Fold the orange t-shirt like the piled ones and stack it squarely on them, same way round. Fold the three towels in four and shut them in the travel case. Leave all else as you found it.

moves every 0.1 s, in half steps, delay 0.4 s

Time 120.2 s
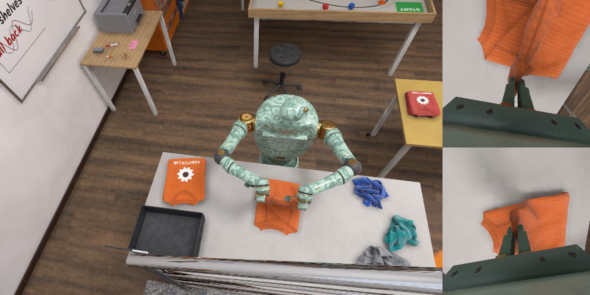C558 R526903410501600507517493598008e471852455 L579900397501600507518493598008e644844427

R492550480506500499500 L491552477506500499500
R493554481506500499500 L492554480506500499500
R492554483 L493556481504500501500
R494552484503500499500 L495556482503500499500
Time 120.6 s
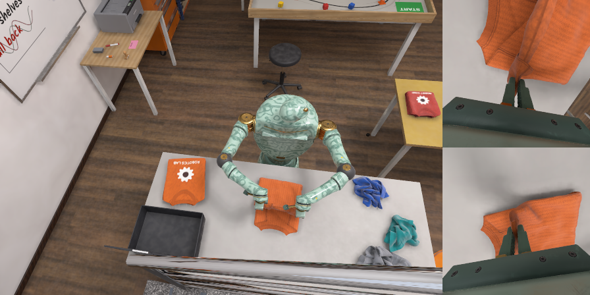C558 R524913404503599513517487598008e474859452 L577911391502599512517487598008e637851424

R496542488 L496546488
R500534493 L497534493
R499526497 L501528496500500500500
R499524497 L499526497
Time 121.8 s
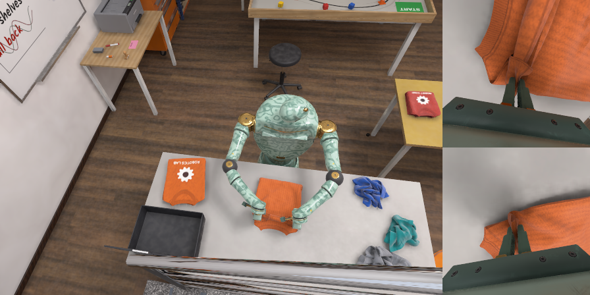C558 R522934398503599517517483597008e481873450 L575932384503599517517483597007e626867423

hold
R505504496497500501500 L501504498497500501500
R511506495494500501512 L502508497494500501513
R509506494494500501500 L502506497494500501500
R502502494497500501522 L501502496497500501522
R497498493 L499498494
R497498493 L497498493
R500496493 L497498493
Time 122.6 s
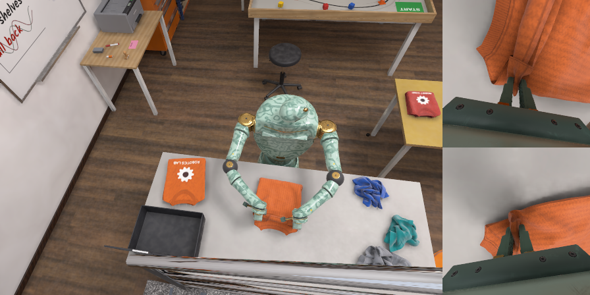C558 R523934397503599514517485597020e482873450 L575934383503599514517485597021e627867423

R498496492500500500510 L499498494500500500510
R498494489 L498494492
R497494483 L499492487
R496492481 L497492483
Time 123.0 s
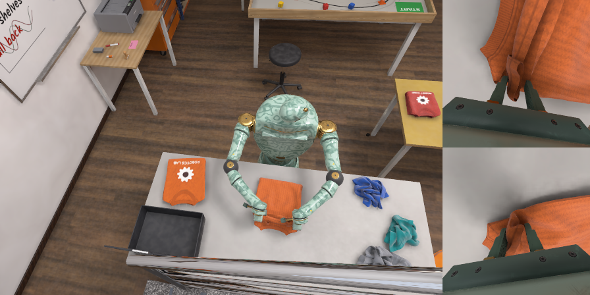C558 R523935395503599514518486597035e483873449 L575934382502599514517486598036e627868423

R496490481499500502538 L497490486500500500538
R499478487497500501500 L497478493497500501500
R501464496494500501500 L497464498494500501500
R502456501494500501500 L497456501494500501500
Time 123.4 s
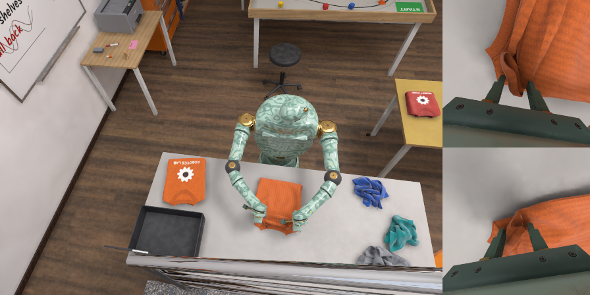C558 R522934392503599514517486597045e486873448 L574933379502599514517486597046e624868423

R502456501494500501500 L496456502496500499500e507468500
R500460500 L497458501496500499500
R500462500497500501500 L497460501494500501500
R502474501497500501500 L499474502
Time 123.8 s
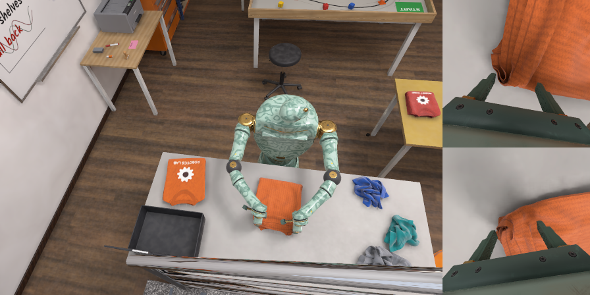C558 R522928390502599512517488598083e487871448 L574927378502599512517488598084e623866423

hold
hold
hold
hold
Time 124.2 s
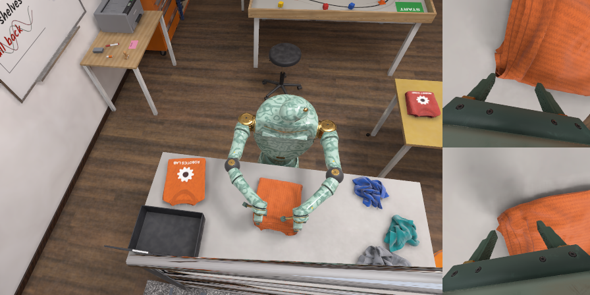C558 R522920390502600509517491598083e485866448 L573919378502600508517492598084e625860423

L501498503
R500502500500500500504 L500500500500500500506
R501514498 L498514496
R501528496 L493530493503500499500
R502536494 L491538492
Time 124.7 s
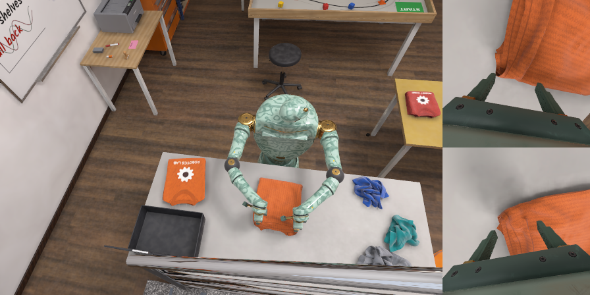C558 R522920390502600509518491598083e485865448 L573919378501600508517492598084e625859423

R502538494503498499500 L492538490
R503536495 L492538490500500500500
R502536497 L492538490
R501540498 L494542494500500500500
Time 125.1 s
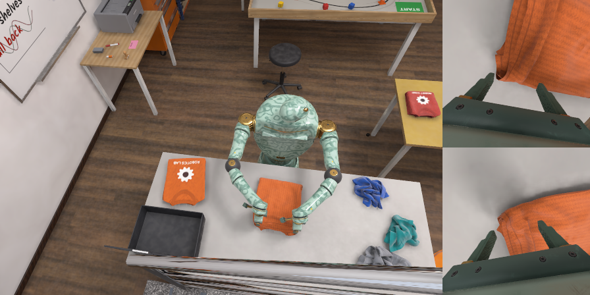C558 R522924389502600509518491598087e486867448 L572923377502600510517490598090e623861423

R500542500 L498542499
R500532500 L502532501
R502520501 L499518502
R500512500 L499512502
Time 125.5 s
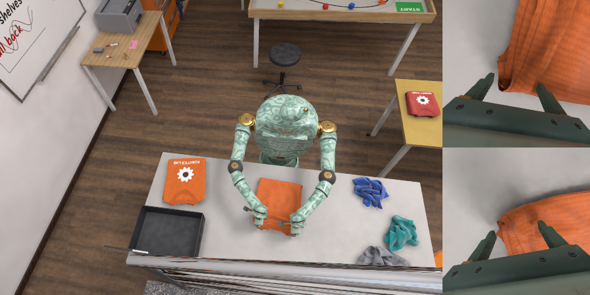C558 R523932388502599510517490598087e490872447 L570931374502599510517490598090e617867424

R500510500 L500510500
R502508501 L502506501
hold
hold
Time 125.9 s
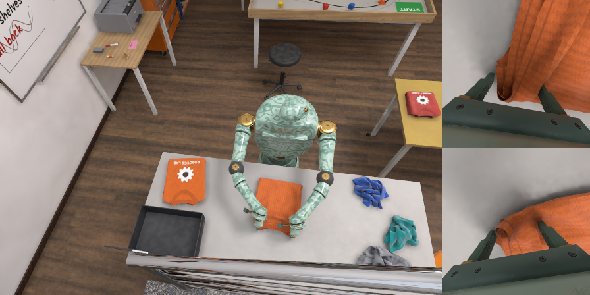C558 R523939387502599510517490598087e491876447 L570938374502599510517490598090e615871425

R501506503503500499494 L501504503503500499493
R501506506503500499490 L501504506503500499487
R502506508503500499493 L502504508503500499500
R502506508503500499490 L502504508503500499492
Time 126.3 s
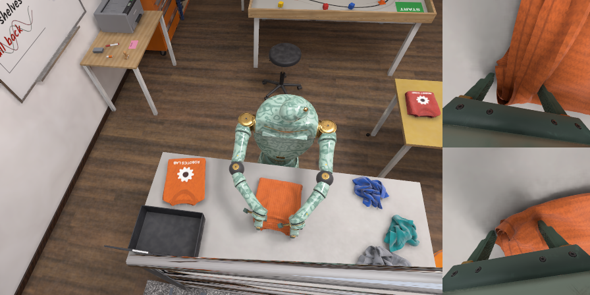C558 R523939387502600510517490598087e491876447 L570938374501600510517490598090e614872425

R502506508 L502504511
R502506508502500501493 L503504509504500498493
R501506510503500499500 L503504509
R501506510503500499493 L502504508503500499493
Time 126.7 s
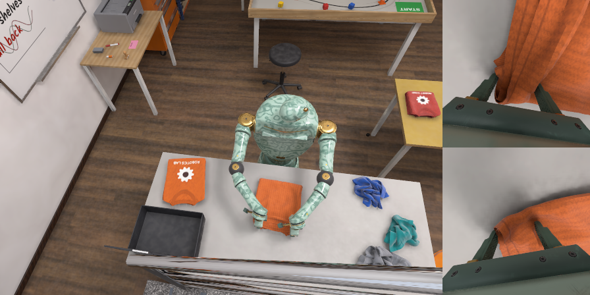C558 R523939388502599511517489598068e491876447 L570938375501599510517490598070e615872425

R501506510 L502504511503500499500
R500506507502500501493 L503504509503500499493
R500506507 L503504509
R500508507503500499493 L503504507503500499493
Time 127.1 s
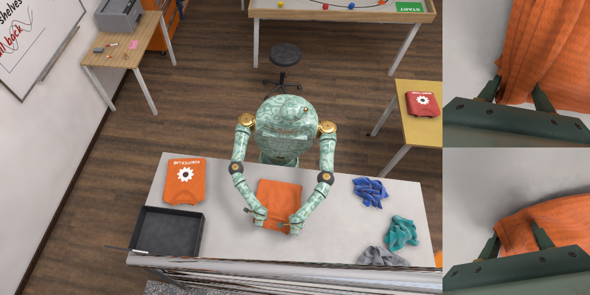C558 R523939389503599512517487598054e490877448 L570939376502599512517488598056e616872424

R501508510 L502504508
R500508507502500501493 L500504507503500499493
R500508507502500501500 L502504508503500499500
R500508507503500499493 L501504506503500499493
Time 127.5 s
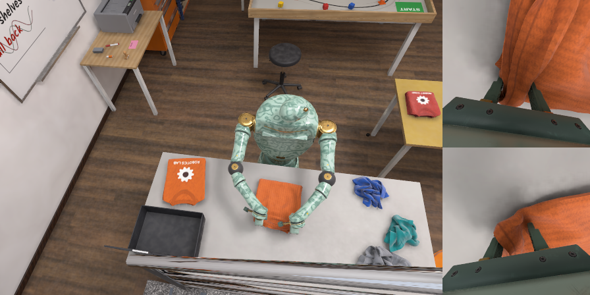C558 R523939391502599513517486598040e490877448 L571939378502599513517487598042e617872424

R499508509 L501504506
R500510507500502500493 L501506506501500498492
R499510509 L503506507
R500512507502500501492 L503506507503500499492
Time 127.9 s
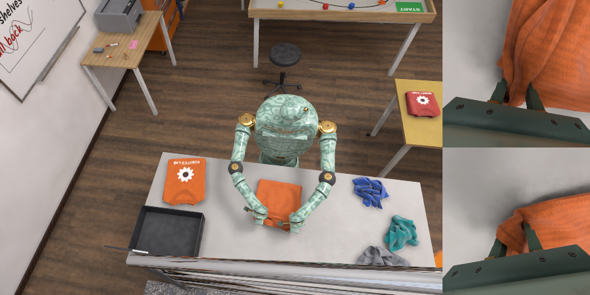C558 R524939392503599515517485597028e490877448 L571939379502599515517485597029e618872424

R502512508 L503506507e506496499
R500514507503500499492 L503508507503500499492
R499512509 L503506507
R499514509503500499494 L504508505501500498494
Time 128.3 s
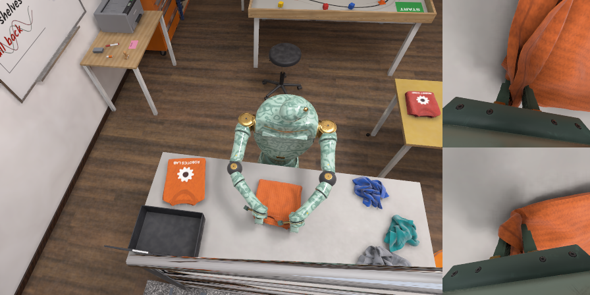C558 R524939393503599516517484597017e488877448 L571938381503599516517484597016e618872424

R499514509503500499494 L503508507501500498494
R499514509503500499494 L503508507503500499494
R497514508502500501495
R497516505502500501495
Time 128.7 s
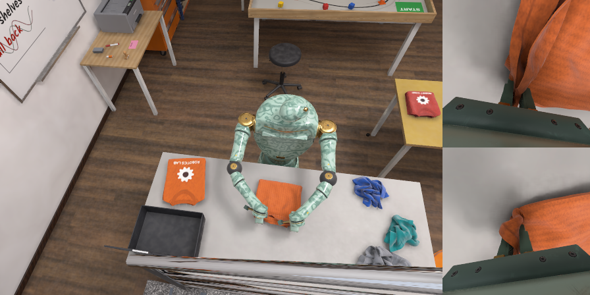C558 R524938395503598517517482597011e488877448 L571938382503598518517482597011e619871424

hold
hold
hold
hold
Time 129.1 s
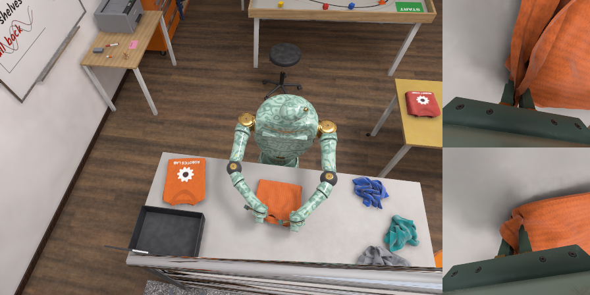C558 R524938395504598518517481597011e488877448 L572938383503598519517481597011e619871424

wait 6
R498498506 L502492504
R499480509499500502500 L503474507498500499500
R499466509 L503460507
R499458509 L503454507
R500456507 L500454507
R500456507498500499500 L501456506497500501500
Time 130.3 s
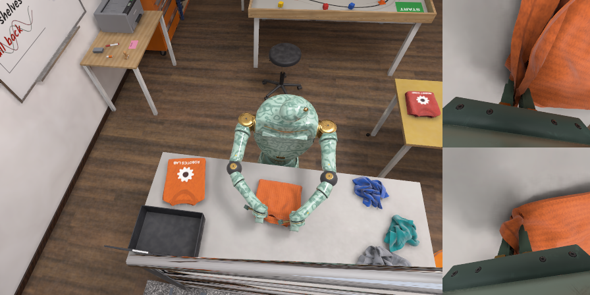C558 R524938396504598519517481597010e487876448 L572938383503598519517481597011e620871424

R502456508 L501456506
R500458507499500502500 L503458507
R499476504 L501474506
hold
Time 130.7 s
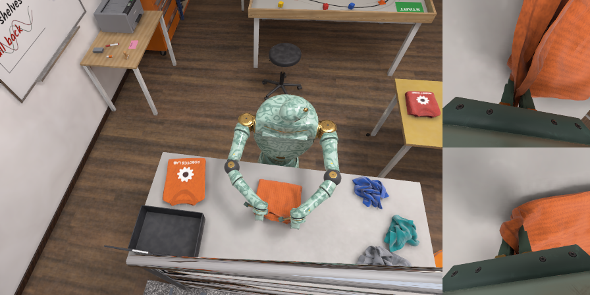C558 R524930397503598518517482597010e484872449 L572929384503598518517482597011e623865423

R502500501 L500500500
hold
hold
hold
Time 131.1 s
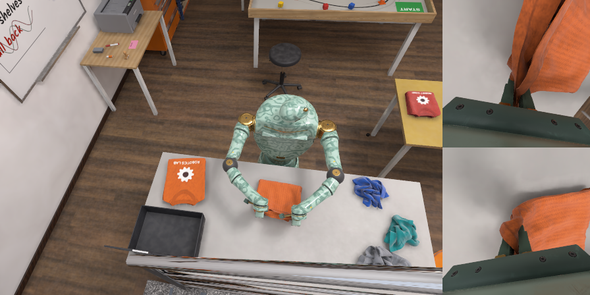C558 R524922398503599517517483597010e482867449 L572921385503599517517483597011e626861423

R501480510497500501500 L502480511497500501500
R502458518496500499500 L503458521496500499500
R503446524494500501500 L504446527494500501500e531458504
R502448526494500501500 L505448528496500502500e528458505
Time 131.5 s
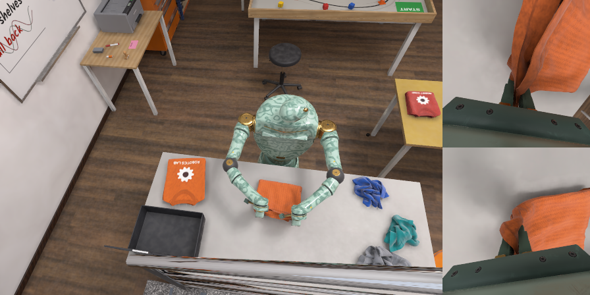C558 R525922398503598517517483597010e482867449 L572921385503598517517483597011e626861423

R502450523 L505450525497500501500
R502448523497500501500 L505450525496500499500
R503448524496500499500 L504450527496500499500
R503450524494500501500 L504448527496500502500
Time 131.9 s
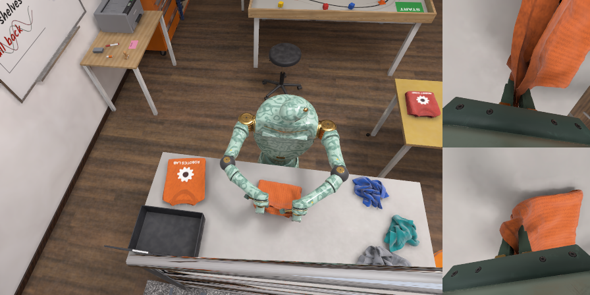C558 R525914402502599514517486598010e479863450 L573913389502599514517486597011e630855423

R504454527494500501500 L504452529496500502500
R504460529 L507458533494500501500
R506462531497502501500 L505462535496500499500
R506462531494500501500 L505460535496500499500
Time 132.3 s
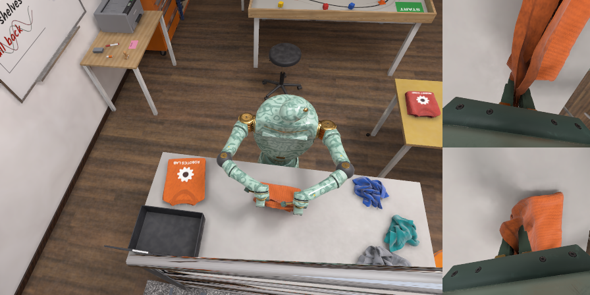C558 R525903406502599510517489598010e475856452 L574902394502599511517489598011e635848425

R505462532494500501500 L505460535496500499500
R505462532496500499500 L506460538496500502500
R507462533496500499500 L507462536496500502500
R505462532 L507462536496500499500
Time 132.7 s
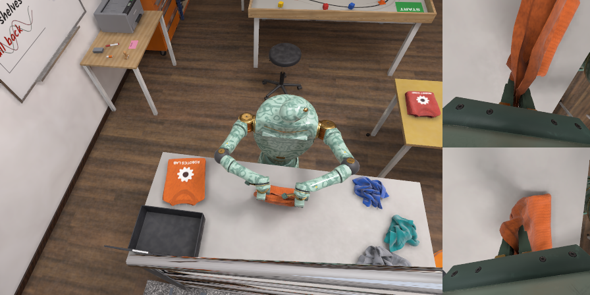C558 R527895412501600507518492598010e472849455 L575894401501600507517493598011e640841427

R505466532496500502500 L505464535496500499500
R505470532 L505468535
R507472533497500501500 L507472536497500501500
R507472533497500501500 L507472536497500501500
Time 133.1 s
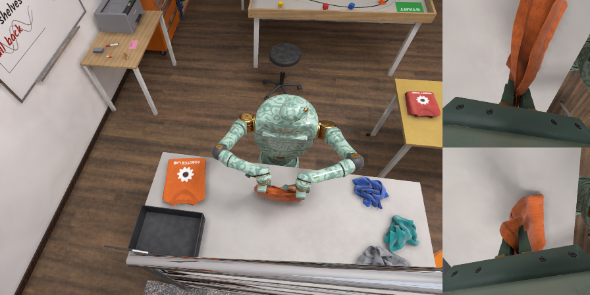C558 R528887419501600504517496598009e469843458 L576886408500600504517496598011e645835430

R505472535497500501500 L504472537497500501500
R505472532497500501500 L504474534497500501500
R503482521497500501500 L503482521
L502492508
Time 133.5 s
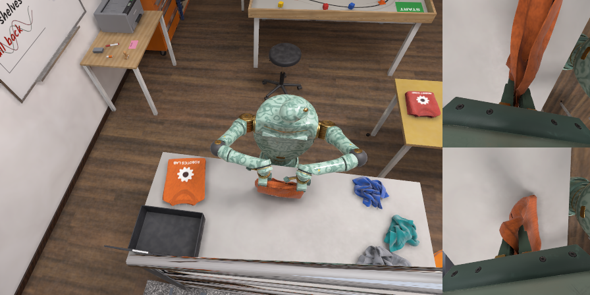C558 R529881426500600502517498598009e467838461 L578879416500600501517499598011e648829433

hold
hold
R502498501
hold
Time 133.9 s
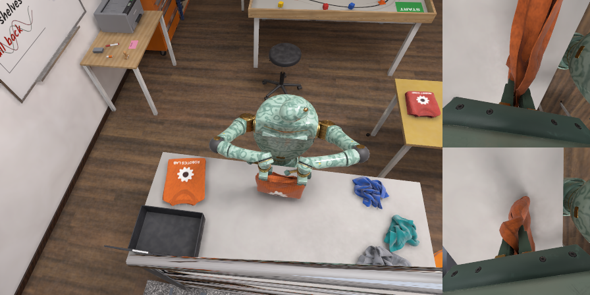C558 R530877431500600500517500599009e466833464 L579875422500600500517500598011e650825436

hold
hold
hold
R499496502 L501496503
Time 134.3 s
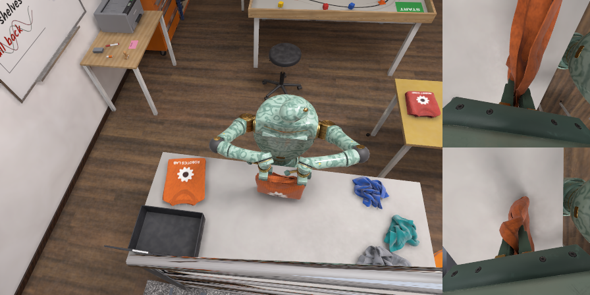C558 R530877431500600500517500599009e466833464 L579875421500600500517500598011e650825436

R501488503e501480510 L501488503497500501500e501488506
R501472503e503458517 L501472503e501474510
R501456506497500501500e505444521 L501456506e498462513
R501446506e507440522 L501446506e497456515
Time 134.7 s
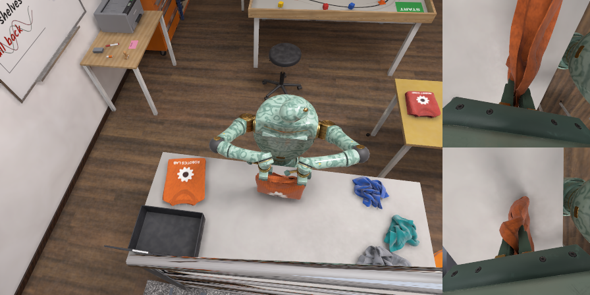C558 R530877431500600500517500599009e466833464 L579875421500600500517500598011e650825436

R501448503e508446517 L501448503e496456514
R500452500e507450514 L500452500e497456512
R500454500e507450514 L500454500e497458512
R500458500e505454513 L502458501e498460511
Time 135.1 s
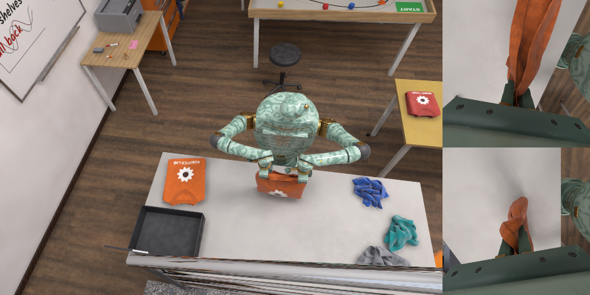C558 R530870431500600499517501599009e467826467 L579868422500600499517501598011e650820438

R500456500e507454512 L502456501e498460511
R500456500e507454512 L500456500e496460509
R500458500e505456511 L500458500e496460509
R500466500e504460508 L501466498e496464507
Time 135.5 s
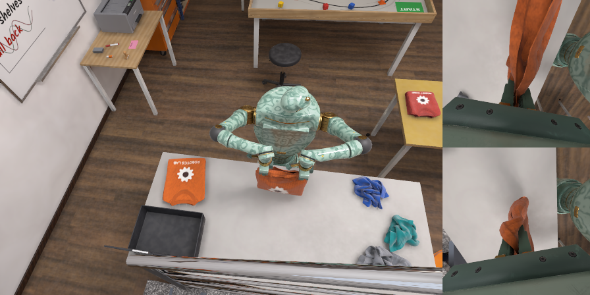C558 R530860431500600499517501599009e469814470 L579858422500600499518501598011e649811441

R498476499e504470505 L499478497e498474503
Re501486503 L499492497500500500500
hold
L500498500
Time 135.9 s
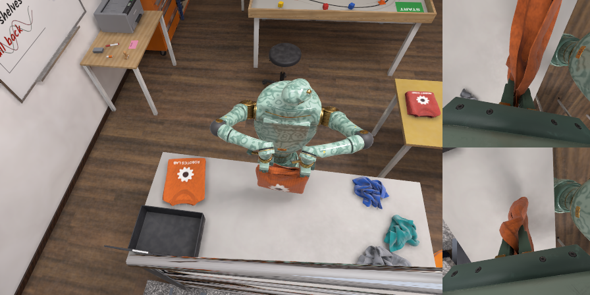C558 R530851431500600499517501598009e471805473 L579849422500600499517501598011e648802443

R500496500500500500500
hold
hold
R502498501
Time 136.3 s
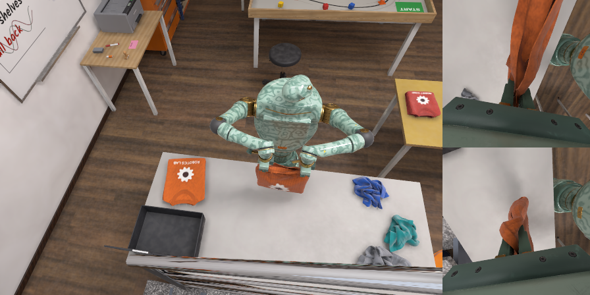C558 R530850431500600499517501599009e471801473 L579848421500600500518500598011e648799443

hold
hold
hold
hold
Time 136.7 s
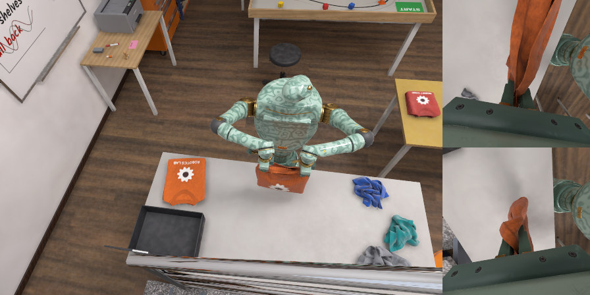C558 R530849431500600500517500599009e471801473 L579848421500600500518500598011e648799443

hold
B499496500
B497489500
B494480500
B491472500
B489465500
B487460500
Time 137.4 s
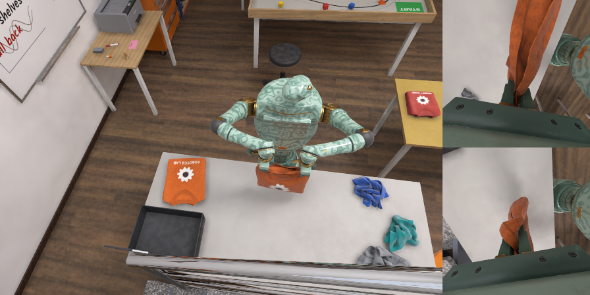C558 R530849431499600500517500599009e471801473 L578848421500600500518500598011e648799443

B486456500
B485452500
B485451500
B485451500
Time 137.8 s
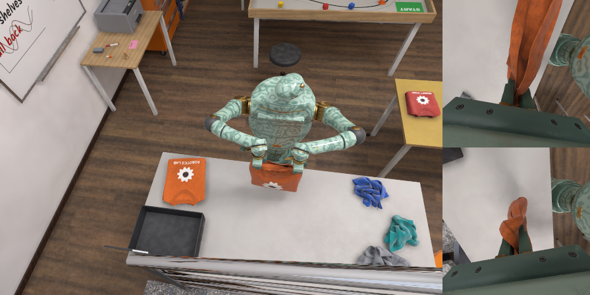C558 R521849435499600500517500599009e461801479 L570848426500600500518500598011e637799448

B485453499
B486456500
B488461500
B490468500
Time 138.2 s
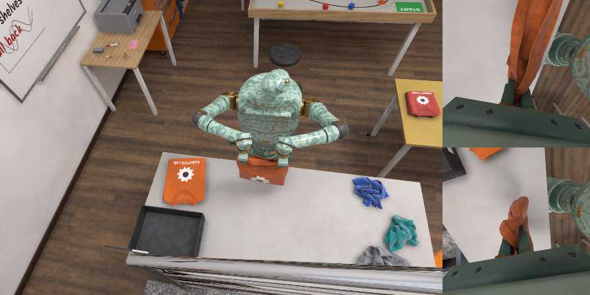C558 R501849446500600500517500599009e442801488 L550847436500600500518500598011e619799458

B492475500
B494483500
B497491500
B499496500
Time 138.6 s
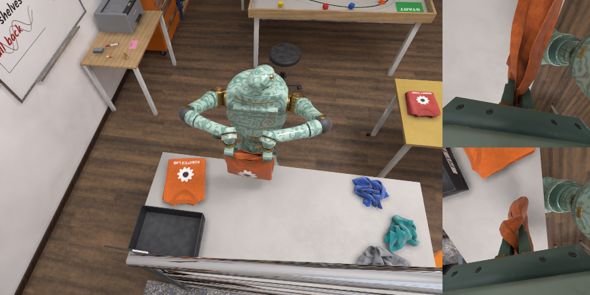C558 R485849454500600500517500599009e425801497 L534847445500600500518500598011e602799467

B500495500
B500489500
B500483500
B500477499
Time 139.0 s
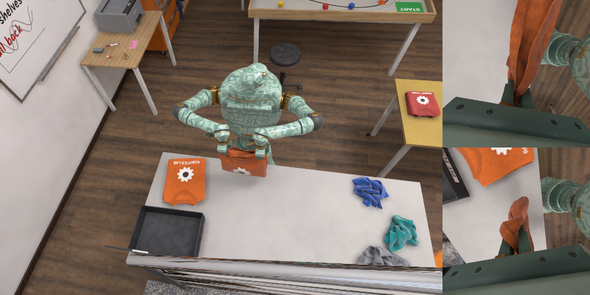C558 R476849459500600500517500599009e418801501 L524847450500600500518500598011e594799471

B500473499
B500468500
B500463501
B500458500
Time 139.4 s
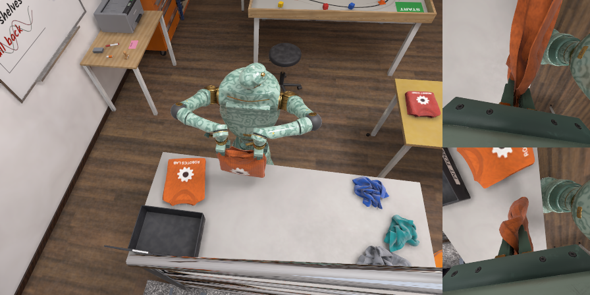C558 R472849459499600500517500599009e414801502 L521848450500600500518500598011e590799472

B500454500
B499451499
B499447500
B500444500
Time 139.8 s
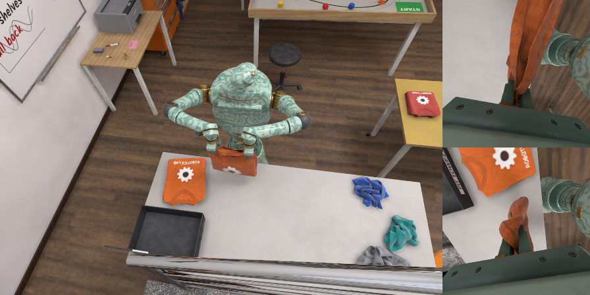C558 R459849462499600500517500598009e401801504 L508848452500600500518500598011e577799474

B500442500
B499440499
B499438500
B500437500
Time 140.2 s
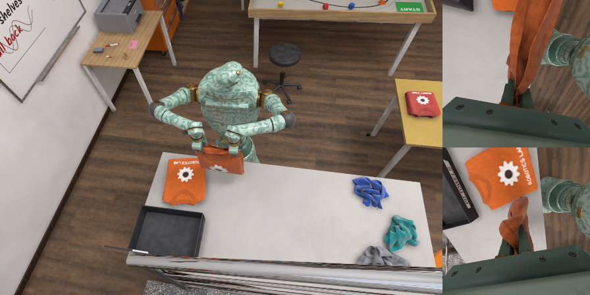C558 R439849466500600500517500598009e380801508 L488848456500600500518500598011e557799478

B500436500
B499435499
B499436500
B499437500
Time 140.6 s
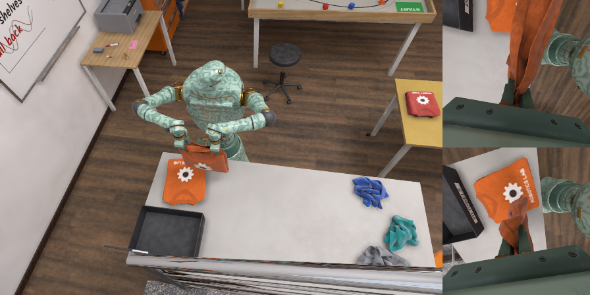C558 R414849470500600500517500598009e355801513 L463848461500600500518500598011e532799482

B500438500
B500439499
B500442499
B499444500
